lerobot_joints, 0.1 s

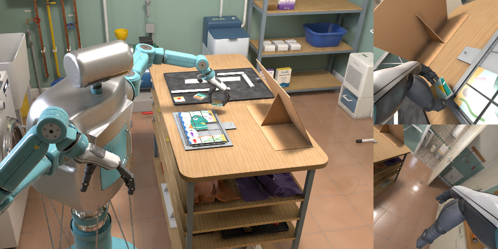R joints -2 92 65 113 110 -100 9, 360 -400 363, 0 0 -100, 92 38 0, 96, tips 15 -12 123, 21 106 124, 4 106 125. L joints 95 108 -97 82 99 -46 -10, 337 700 61, -8 -2 -100, -94 -33 9, 50, tips 14 -15 124, 24 -80 126, 6 -80 125. Torso joints 240. Base. Camera 823 -1108 1050, -29 81 -52, 94 35 2
{"right_j1.pos": -2.1, "right_j2.pos": 91.6, "right_j3.pos": 65.0, "right_j4.pos": 112.7, "right_j5.pos": 110.1, "right_j6.pos": -99.6, "right_j7.pos": 9.3, "right_grip.pos": 100, "right_thumb_x.pos": 15.1, "right_thumb_y.pos": -12.1, "right_thumb_z.pos": 123.1, "right_index_x.pos": 21.2, "right_index_y.pos": 105.7, "right_index_z.pos": 124.2, "right_middle_x.pos": 4.1, "right_middle_y.pos": 106.4, "right_middle_z.pos": 125.3, "left_j1.pos": 95.5, "left_j2.pos": 108.2, "left_j3.pos": -97.3, "left_j4.pos": 81.8, "left_j5.pos": 98.7, "left_j6.pos": -46.4, "left_j7.pos": -10.3, "left_grip.pos": 52, "left_thumb_x.pos": 13.9, "left_thumb_y.pos": -15.2, "left_thumb_z.pos": 124.0, "left_index_x.pos": 23.8, "left_index_y.pos": -80.2, "left_index_z.pos": 125.7, "left_middle_x.pos": 6.4, "left_middle_y.pos": -80.3, "left_middle_z.pos": 125.1, "t1.pos": 239.9, "forward.pos": 0.0, "left.pos": 0.0, "turn_left.pos": 0.0}

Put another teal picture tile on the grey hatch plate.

{"right_j1.pos": -2.2, "right_j2.pos": 91.6, "right_j3.pos": 65.0, "right_j4.pos": 112.7, "right_j5.pos": 110.1, "right_j6.pos": -99.6, "right_j7.pos": 9.3, "right_grip.pos": 100, "right_thumb_x.pos": 15.0, "right_thumb_y.pos": -12.0, "right_thumb_z.pos": 123.1, "right_index_x.pos": 21.2, "right_index_y.pos": 105.6, "right_index_z.pos": 124.3, "right_middle_x.pos": 4.0, "right_middle_y.pos": 106.3, "right_middle_z.pos": 125.3, "left_j1.pos": 99.9, "left_j2.pos": 106.5, "left_j3.pos": -99.9, "left_j4.pos": 83.9, "left_j5.pos": 105.2, "left_j6.pos": -50.7, "left_j7.pos": -27.1, "left_grip.pos": 37, "left_thumb_x.pos": 14.1, "left_thumb_y.pos": -26.0, "left_thumb_z.pos": 122.3, "left_index_x.pos": 23.4, "left_index_y.pos": -75.5, "left_index_z.pos": 125.4, "left_middle_x.pos": 6.4, "left_middle_y.pos": -75.2, "left_middle_z.pos": 124.2, "t1.pos": 240.2, "forward.pos": -0.1, "left.pos": 0.1, "turn_left.pos": 0.0}
